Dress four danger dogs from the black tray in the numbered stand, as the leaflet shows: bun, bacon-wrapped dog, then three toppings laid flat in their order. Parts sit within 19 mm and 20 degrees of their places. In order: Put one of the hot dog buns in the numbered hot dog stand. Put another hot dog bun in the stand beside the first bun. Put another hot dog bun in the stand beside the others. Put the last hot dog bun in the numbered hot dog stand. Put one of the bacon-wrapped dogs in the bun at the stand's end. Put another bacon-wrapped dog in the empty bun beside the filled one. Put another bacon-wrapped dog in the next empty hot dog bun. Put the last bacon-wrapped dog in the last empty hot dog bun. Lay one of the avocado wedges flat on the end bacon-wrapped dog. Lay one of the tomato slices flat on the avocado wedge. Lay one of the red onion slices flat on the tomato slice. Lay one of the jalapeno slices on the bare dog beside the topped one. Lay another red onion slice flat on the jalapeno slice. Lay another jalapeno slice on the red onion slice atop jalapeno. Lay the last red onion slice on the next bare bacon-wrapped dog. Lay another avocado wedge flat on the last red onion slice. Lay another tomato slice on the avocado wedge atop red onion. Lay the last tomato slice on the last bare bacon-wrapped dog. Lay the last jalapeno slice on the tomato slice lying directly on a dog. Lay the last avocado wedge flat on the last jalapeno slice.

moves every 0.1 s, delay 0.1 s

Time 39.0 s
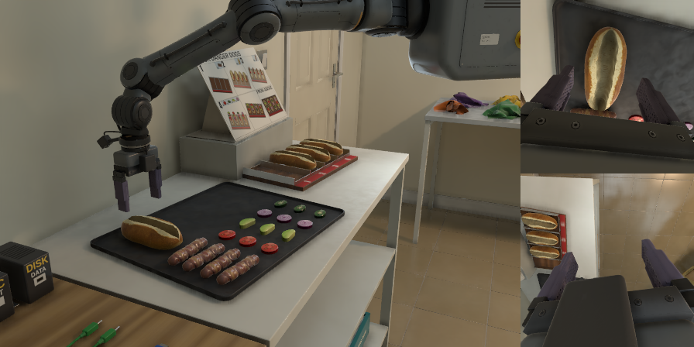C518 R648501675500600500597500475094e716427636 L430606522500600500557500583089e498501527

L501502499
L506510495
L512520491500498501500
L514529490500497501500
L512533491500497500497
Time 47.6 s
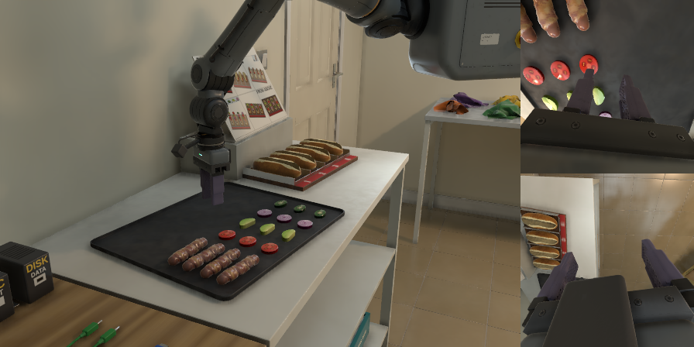C518 R648501675500600500597500475094e716427636 L469606522500600500441500580038e515478506

L480499449500484500500
L481501452500483500500
L482503457500483501500
L487507467499485501500
L491510479499488500500
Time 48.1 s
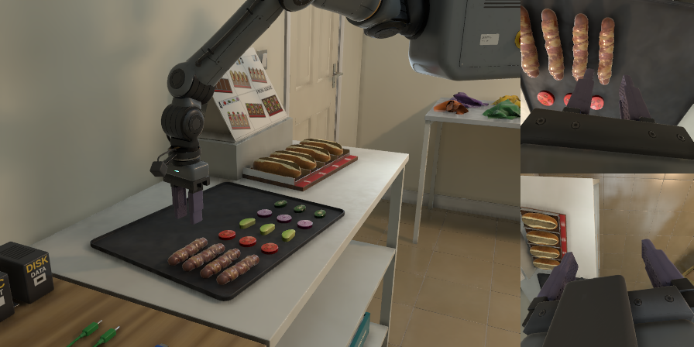C518 R648501675500600500597500475094e716427636 L460607498500600500420500560038e516483504

L495508491500493500500
hold
hold
hold
L502509504
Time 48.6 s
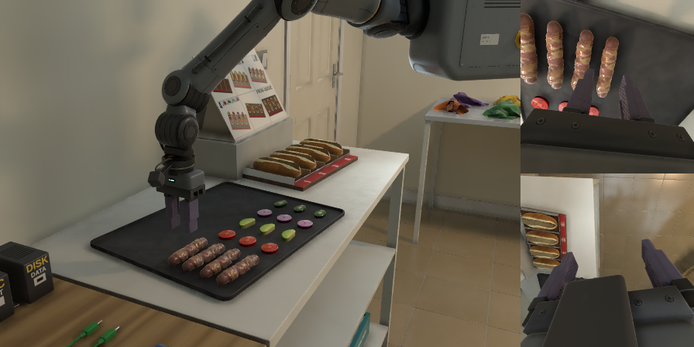C518 R648501675500600500597500475094e716427636 L458610495500600500415500553038e515488505

L504519507
L504526509
L503528507500501500497
L502525504500501500496
L501518502
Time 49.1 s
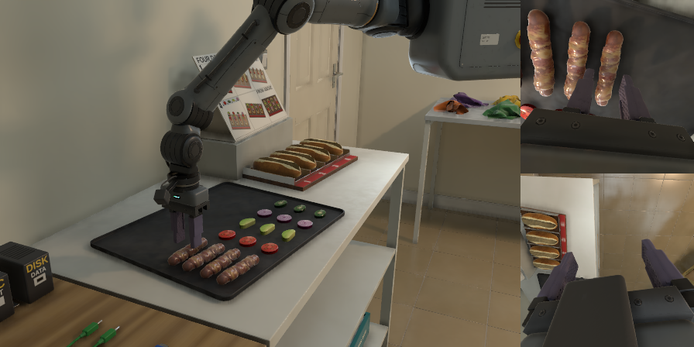C518 R648501675500600500597500475094e716427636 L460623498500600500416500554037e512496507

L500509500
L500503500499500501497
hold
L500500500500500500497
hold
